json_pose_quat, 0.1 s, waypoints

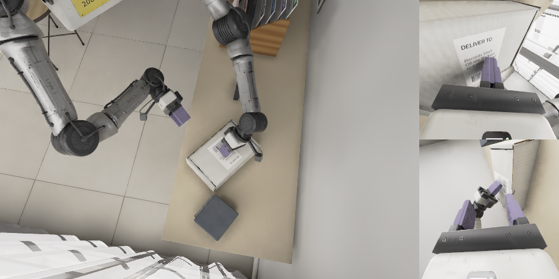R 413 -29 957, 94 0 -34, -34 0 -94, 60. L 582 25 868, -8 -61 -79, -11 -78 62, 0. Camera 759 -246 1891, -23 24 -94, 67 74 3
{"right": {"position": [0.413, -0.029, 0.957], "rotation": [0.406, -0.579, 0.579, -0.406], "gripper": 0.060}, "left": {"position": [0.582, 0.025, 0.868], "rotation": [0.327, 0.943, -0.064, -0.021], "gripper": 0.000}}

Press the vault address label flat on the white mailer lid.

{"right": {"position": [0.413, -0.028, 0.956], "rotation": [0.406, -0.578, 0.580, -0.407]}, "left": {"position": [0.553, 0.025, 0.875], "rotation": [0.326, 0.943, -0.064, -0.023]}}
